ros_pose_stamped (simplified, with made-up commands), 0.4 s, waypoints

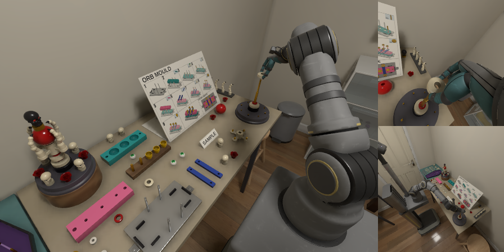R 417 -485 1027, 28 20 -94, 57 -82 0, 22, tips 13 15 104, 13 62 105, 5 38 53. Base. Camera 141 362 1400, 50 -59 -64, -76 -65 0
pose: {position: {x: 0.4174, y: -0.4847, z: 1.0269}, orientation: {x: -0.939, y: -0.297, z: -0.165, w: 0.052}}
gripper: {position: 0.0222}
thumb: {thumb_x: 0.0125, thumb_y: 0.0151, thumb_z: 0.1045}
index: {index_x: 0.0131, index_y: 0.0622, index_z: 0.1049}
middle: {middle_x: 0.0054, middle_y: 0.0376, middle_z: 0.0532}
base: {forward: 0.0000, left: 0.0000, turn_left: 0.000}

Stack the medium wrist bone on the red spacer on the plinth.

pose: {position: {x: 0.4179, y: -0.4856, z: 0.9503}, orientation: {x: -0.939, y: -0.295, z: -0.163, w: 0.063}}
gripper: {position: 0.0066}
thumb: {thumb_x: 0.0136, thumb_y: 0.0324, thumb_z: 0.1005}
index: {index_x: 0.0147, index_y: 0.0465, index_z: 0.1011}
middle: {middle_x: 0.0054, middle_y: 0.0371, middle_z: 0.0535}
base: {forward: 0.0000, left: -0.0001, turn_left: 0.000}
